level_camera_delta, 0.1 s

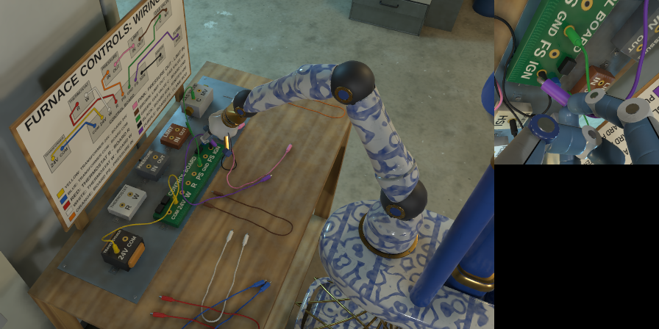R -110 1097 1007, -46 84 28, -81 -53 26, 13, tips 0 28 103, 5 -3 140, -8 -4 141. Base. Camera 2071, 1 77 63, 100 -1 0

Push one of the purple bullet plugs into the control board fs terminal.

R490513507502503526504t500500500i483497488m515500491 B500500500
